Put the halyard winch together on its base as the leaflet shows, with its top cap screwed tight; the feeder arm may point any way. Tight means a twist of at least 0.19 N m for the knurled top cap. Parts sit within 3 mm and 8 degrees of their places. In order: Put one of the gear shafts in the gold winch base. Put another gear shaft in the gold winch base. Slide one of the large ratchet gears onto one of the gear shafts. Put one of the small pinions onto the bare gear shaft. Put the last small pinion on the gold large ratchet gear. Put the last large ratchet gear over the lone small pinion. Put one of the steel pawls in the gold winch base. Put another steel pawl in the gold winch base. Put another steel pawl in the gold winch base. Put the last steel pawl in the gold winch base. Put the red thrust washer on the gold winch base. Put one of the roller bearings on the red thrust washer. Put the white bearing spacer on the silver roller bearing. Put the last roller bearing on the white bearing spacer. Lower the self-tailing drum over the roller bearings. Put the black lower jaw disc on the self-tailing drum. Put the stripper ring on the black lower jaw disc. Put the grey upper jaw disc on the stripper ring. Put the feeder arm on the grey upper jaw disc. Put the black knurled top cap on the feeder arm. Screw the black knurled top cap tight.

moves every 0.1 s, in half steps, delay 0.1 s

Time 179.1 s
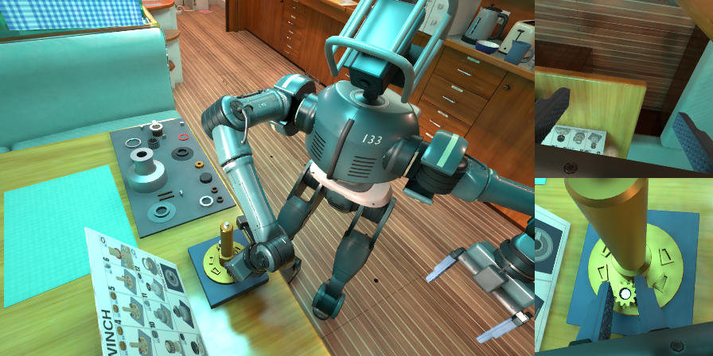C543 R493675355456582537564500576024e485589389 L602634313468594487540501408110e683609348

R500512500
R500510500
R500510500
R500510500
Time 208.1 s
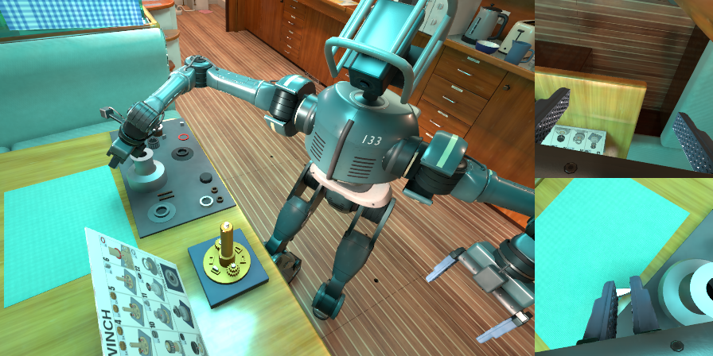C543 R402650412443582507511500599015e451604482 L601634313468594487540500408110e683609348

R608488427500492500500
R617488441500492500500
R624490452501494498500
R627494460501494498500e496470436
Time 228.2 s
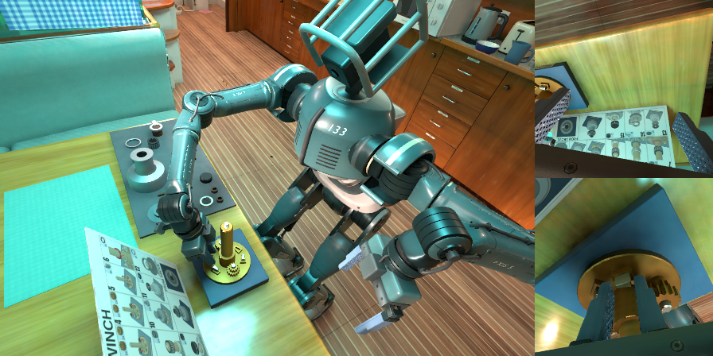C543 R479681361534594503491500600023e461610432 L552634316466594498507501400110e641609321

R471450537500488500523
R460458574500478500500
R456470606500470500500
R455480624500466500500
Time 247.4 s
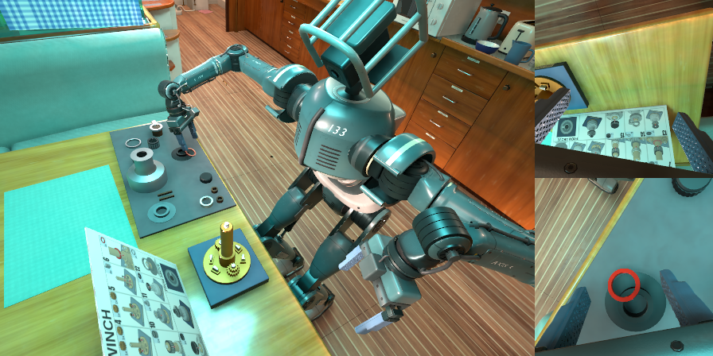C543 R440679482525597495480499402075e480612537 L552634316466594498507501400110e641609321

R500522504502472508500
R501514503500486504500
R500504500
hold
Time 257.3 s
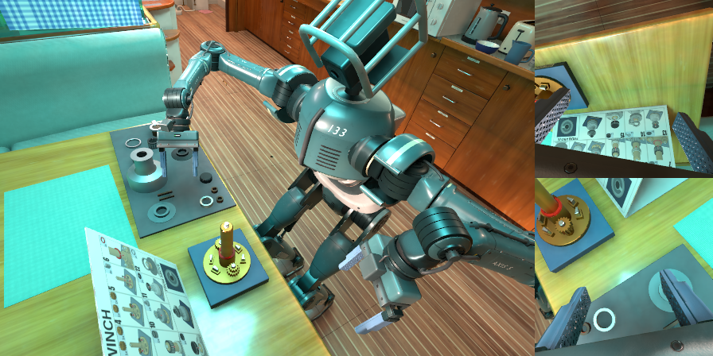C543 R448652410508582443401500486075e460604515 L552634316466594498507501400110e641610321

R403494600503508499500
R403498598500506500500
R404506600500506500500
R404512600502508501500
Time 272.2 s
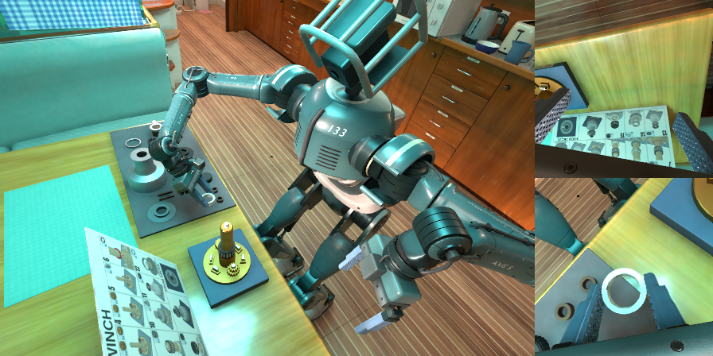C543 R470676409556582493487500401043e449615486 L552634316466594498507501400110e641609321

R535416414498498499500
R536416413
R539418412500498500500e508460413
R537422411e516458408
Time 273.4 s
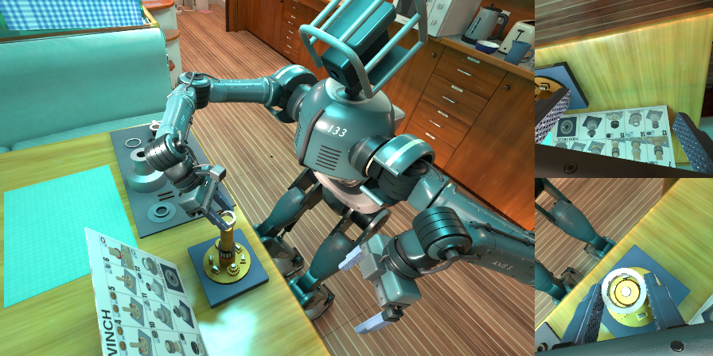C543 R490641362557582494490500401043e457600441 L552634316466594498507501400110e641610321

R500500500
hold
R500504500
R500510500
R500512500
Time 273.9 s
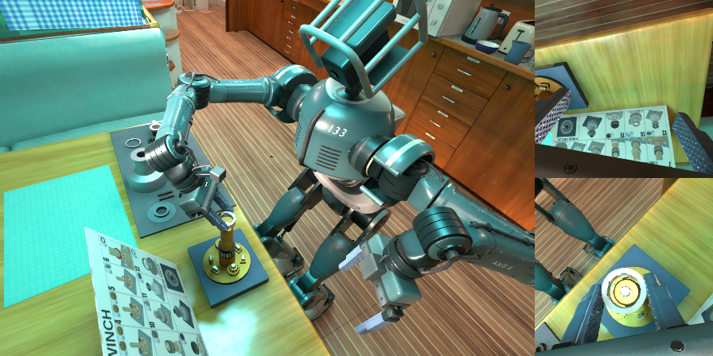C543 R490642362557582494490500401043e457600441 L552634316466594498507501400110e641610321

R500510500
R499512502
R499512502
R500512500
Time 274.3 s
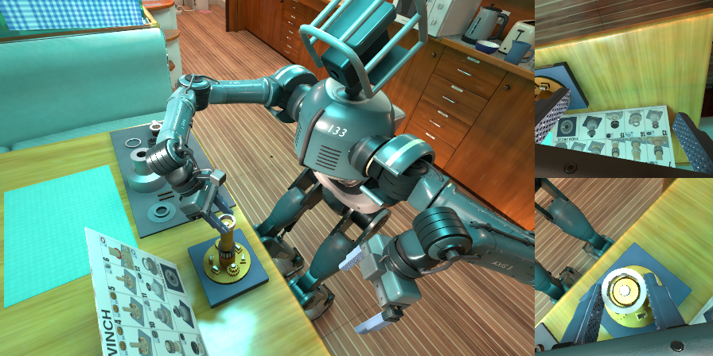C543 R490645362557582494490500401043e456602441 L552634316466594498507501400110e641610321

R500512500
R500512500
R500512500
R500510500
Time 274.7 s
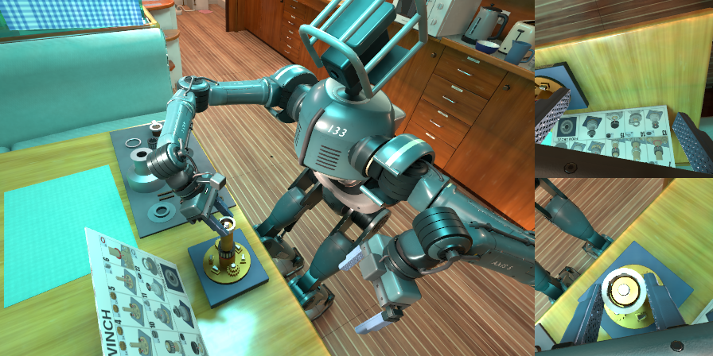C543 R490647362557582494490500401043e456603441 L552634316466594498507501400110e641610321

R500510500
hold
hold
hold
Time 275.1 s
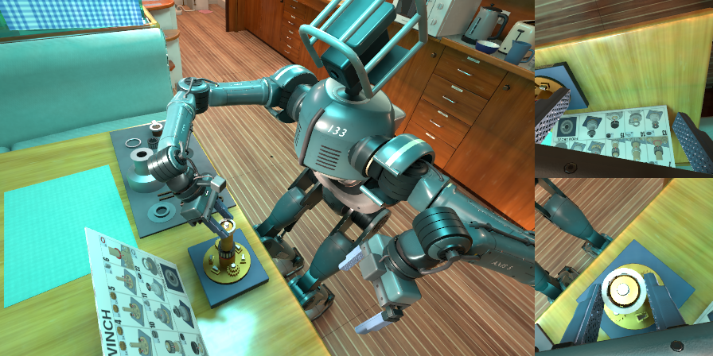C543 R490649362557582494490500401043e456604441 L552634316466594498507501400110e641610321

R500512500
R500526500
R500542500
R500550500
R500556500
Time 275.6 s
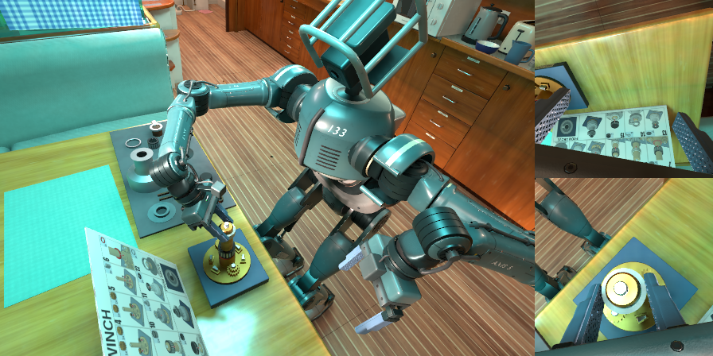C543 R490654362557582494490500401043e456607441 L552634316466594498507501400110e641610321

R500554500
R500546500
R498532499
R500516500
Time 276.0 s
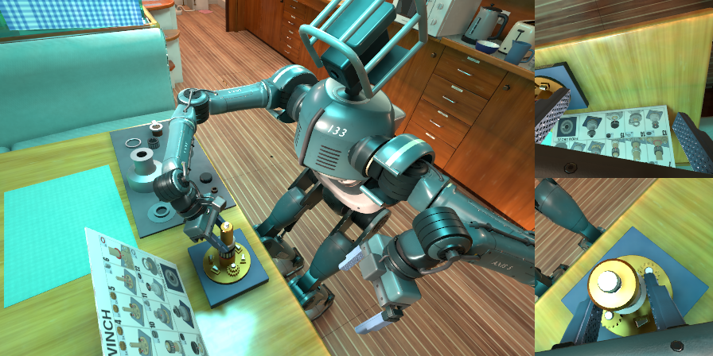C543 R490665362557582494490500401043e456613441 L552634316466594498507501400110e641610321

R500504500500500500514
R500504500500500500513
Re500492500
hold
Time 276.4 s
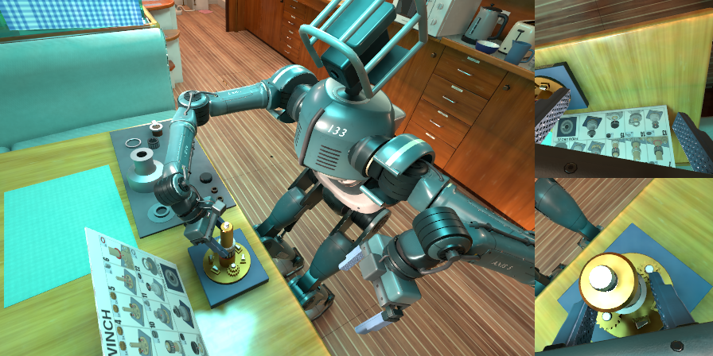C543 R490667362557582494490500401056e456614440 L552634316466594498507501400110e641610321

R497496501
R490484501
R477470504
R465460515500504500500
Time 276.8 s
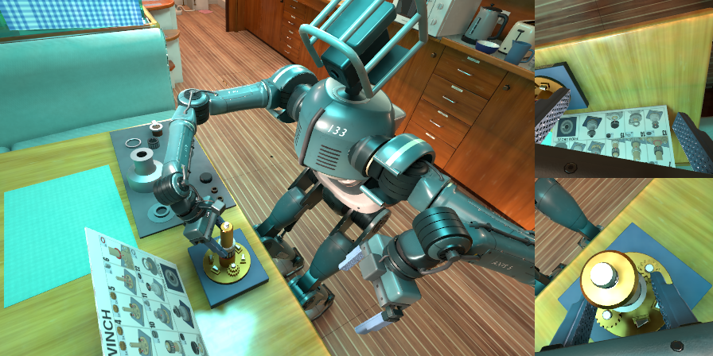C543 R489666362557582494490500401056e456612441 L552634316466594498507501400110e641609321

R453456531500510500519
R440460561500520500500
R428470586501528498500
R422480601501532498500
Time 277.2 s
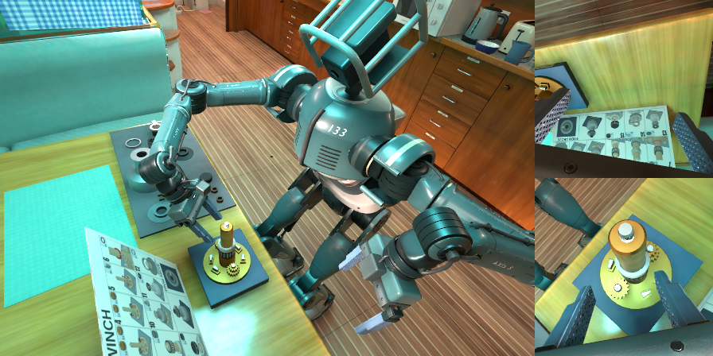C543 R479657369556582489482500402069e452608451 L552634316466594498507501400110e641609321

R425486605500532500500e486488634
R428492607500534500500e498488629
R427494608501534498500
R427498608501534498500
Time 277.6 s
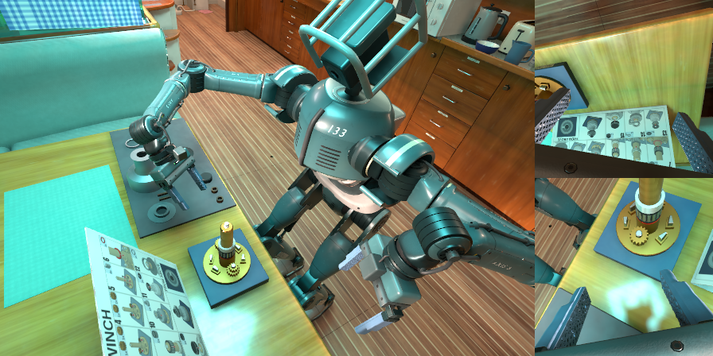C543 R463654392552582475458499409075e448606479 L552634316466594498507501400110e641610321

R427498608502536501500
R429500609502536501500
R429504609500534500500
R428508611501534498500e544502586
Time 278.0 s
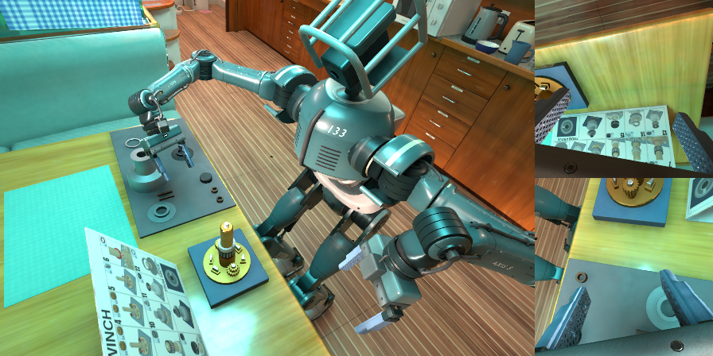C543 R447653415543582463435500424075e454608504 L552634316466594498507501400110e641610321

R428508611501536498500
R429510609500536500500
R431514610502536501500
R430516612502536501500
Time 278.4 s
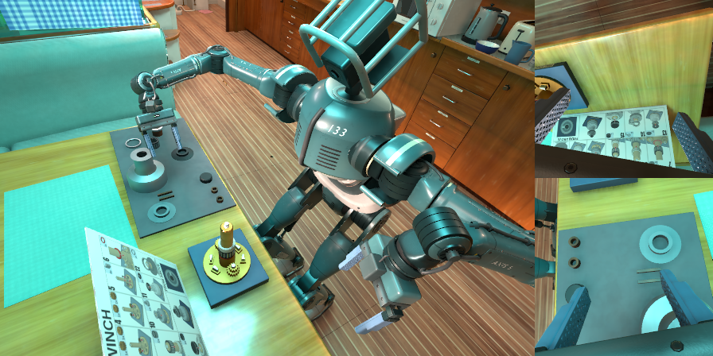C543 R431655439532582452417500444075e464609521 L552634316466594498507501400110e641609321

R430518612500536500500
R430524612500536500500
R431530610502536501500
R432536609502536501500
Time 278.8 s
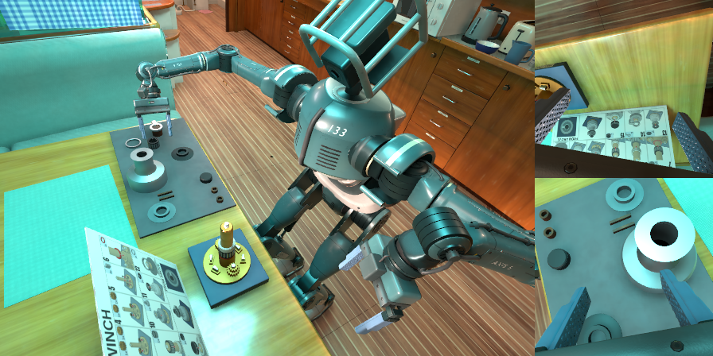C543 R416659464518582445405500469075e472611530 L552634316466594498507501400110e641609321

R434544605500534500500
R442558594500530500500
R452566576502526501500
R470558547502516501500
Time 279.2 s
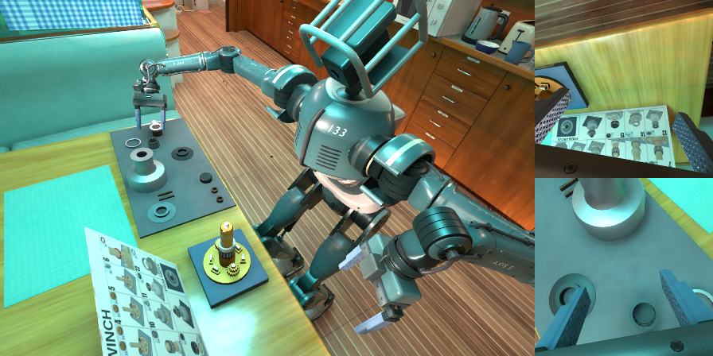C543 R402669486504582442400501493075e473613531 L552634316466594498507501400110e641609321

R485544519502508501500
R494526506
hold
hold
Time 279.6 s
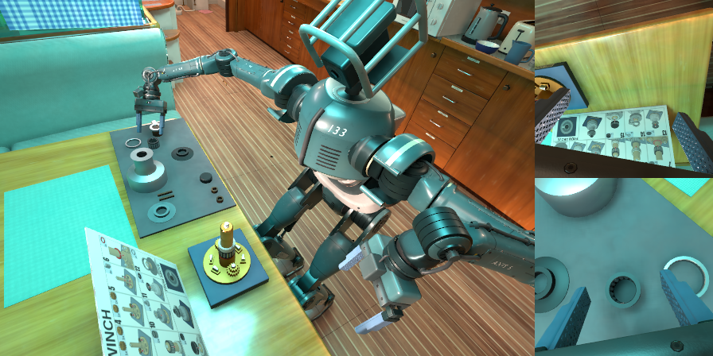C543 R398679493499582443400500501075e471615529 L552634316466594498507501400110e641609321

hold
hold
R505510496500500500482
R508522493
R508532493
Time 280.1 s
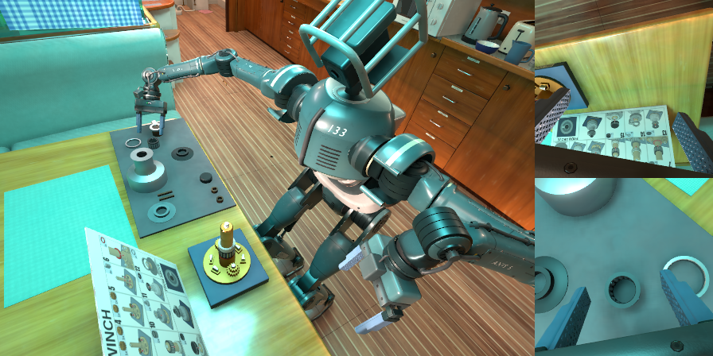C543 R398679492499582443400500501073e471615529 L552634316466594498507501400110e641609321

R506536494
R502534496
R500528500499500502500
R500516500
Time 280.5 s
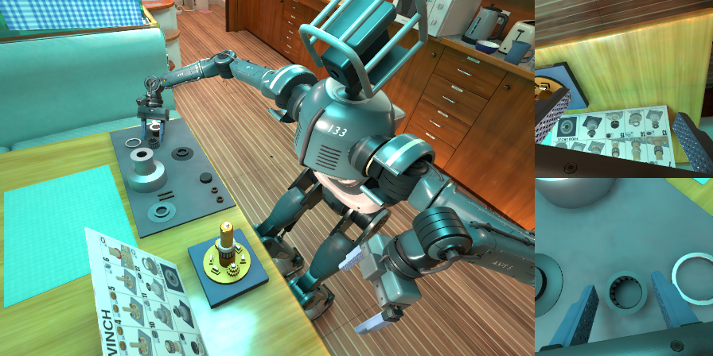C543 R399687491499582443400500501057e470616528 L552634316466594498507501400110e641609321

R500506500500500500460
R500500500500500500460
R500500500500500500460
R500500500500500500460
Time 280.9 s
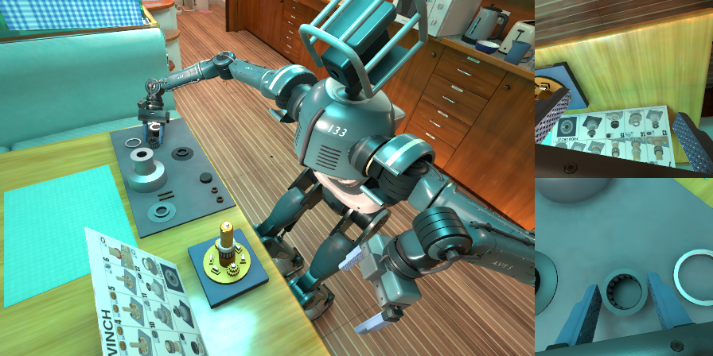C543 R399689491499582443400500501046e470617528 L552634316466594498507501400110e641609321

R500500500500500500490
R500500500500500500490
R500500500500500500490
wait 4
R504486493
R511470483
R531458455
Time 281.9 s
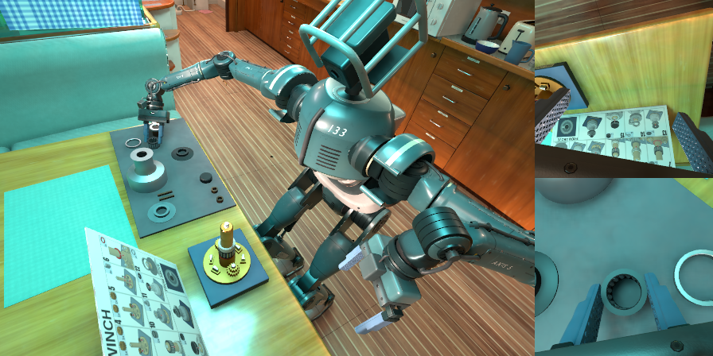C543 R400688490499582443400500501044e470616529 L552634316466594498507501400110e641609321

R551452428498498499500
R562448406
R569448399498498499500
R574448394500496500500
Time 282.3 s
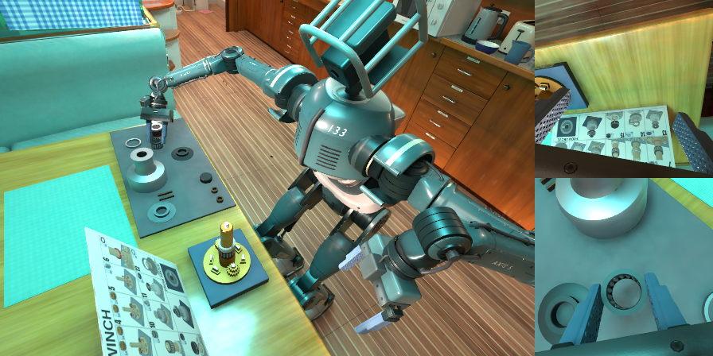C543 R409678477499582443400500501044e477613535 L552634316466594498507501400110e641609321

R574450393
R573450392498498499500
R573452392
R574452393498496499500
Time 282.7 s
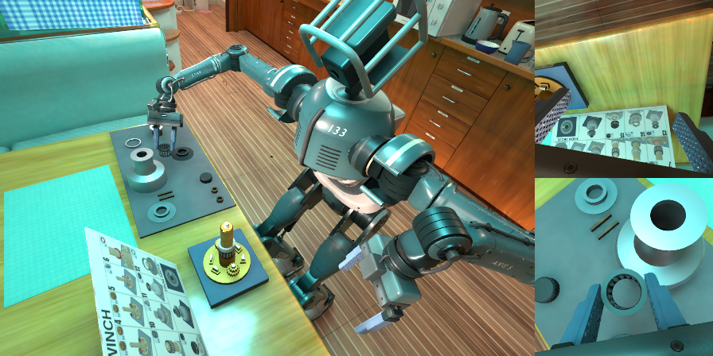C543 R425667454500582443400499499044e479612537 L552634316466594498507501400110e641609321

R574452393
R574454393
R575456391499498497500e446492448 Le499500502
R574456390e442486432
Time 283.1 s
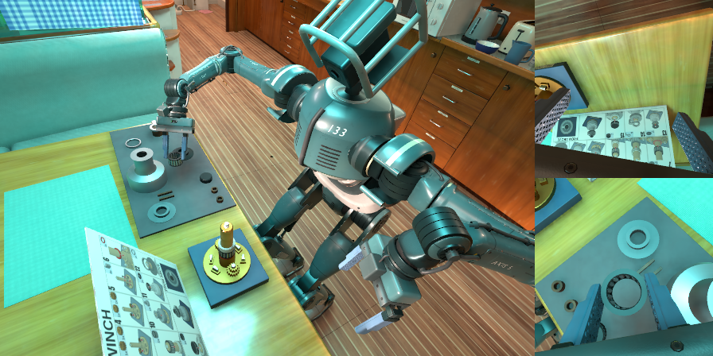C543 R441657431501582443400499497044e472612531 L552634316466594498507501400110e641609321

R573456392500498500500e438484421
R574458393500498500500e439480407
R574458393
R575460391498498499500
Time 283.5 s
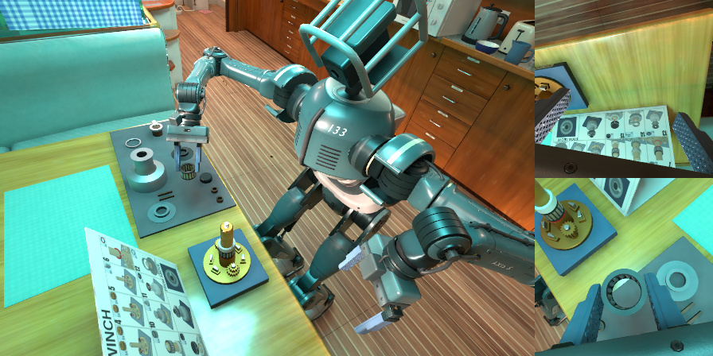C543 R457648407502582443400500496044e459609513 L552634316466594498507501400110e641610321

R575462391
R576466389498498499500e472464368
R576468389500496500500e485460364
R574476394e498468369
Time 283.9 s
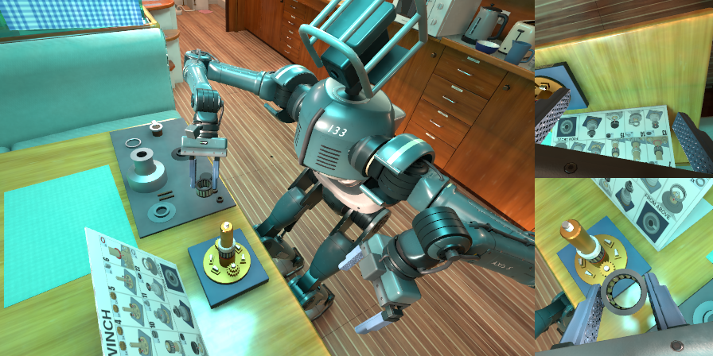C543 R474640383503582443400500494044e450602486 L552634316466594498507500400110e640610321

R567486402e508480381
R547502430e510488419
R526512460
R510512485
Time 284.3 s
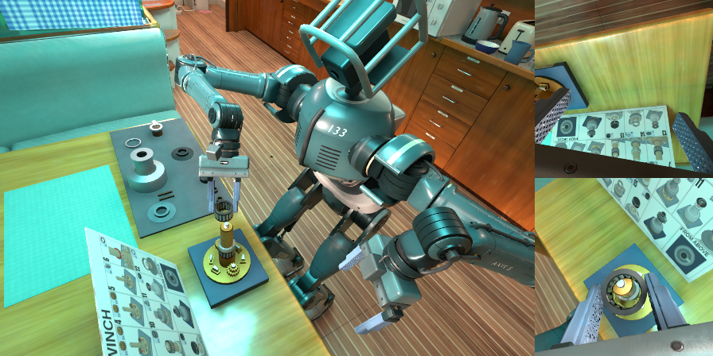C543 R488637363504582443400500493044e451597461 L552634316466594498507501400110e640610321

R502506496498498499500
hold
R500500500500500500500
R500498500
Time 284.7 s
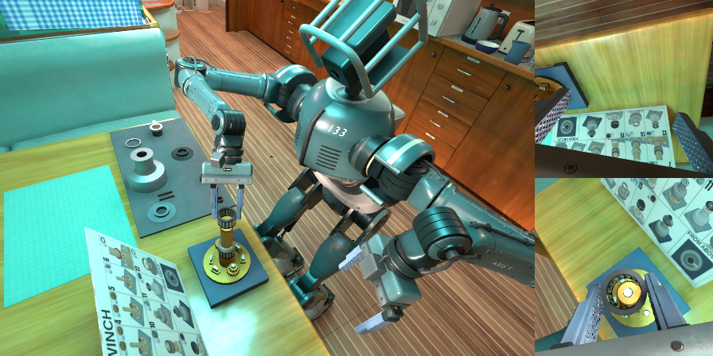C543 R489639361505582443400500492044e451597459 L552634316466594498507501400110e640610321

R500500500
R498504499
R498508499
R498510499
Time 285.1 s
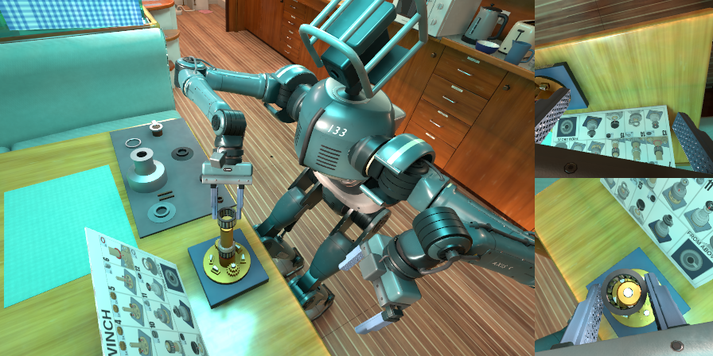C543 R489639361504582443400500492044e451597459 L552634316466594498507501400110e641610321

R500510500
R500510500
R500510500
R500510500
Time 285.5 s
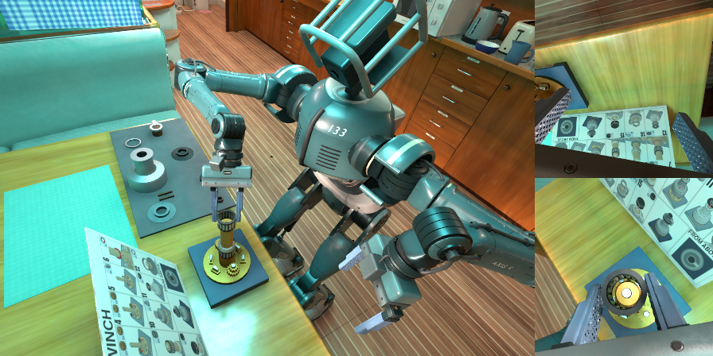C543 R489641361504582443400500492044e451599459 L552634316466594498507501400110e641610321

R500510500
R500510500
R500510500
R500510500
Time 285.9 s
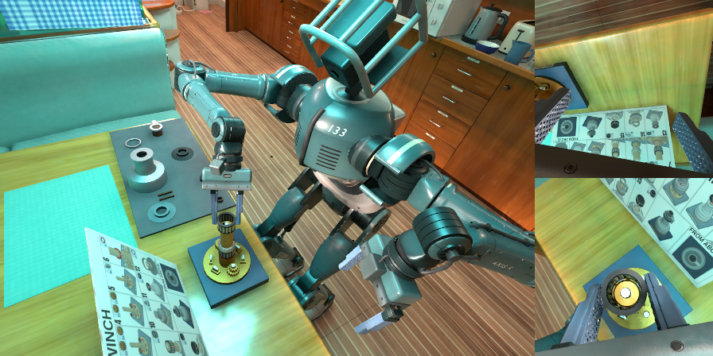C543 R489643361504582443400500492044e451600458 L552634316466594498507501400110e641610321

R500510500
hold
hold
hold
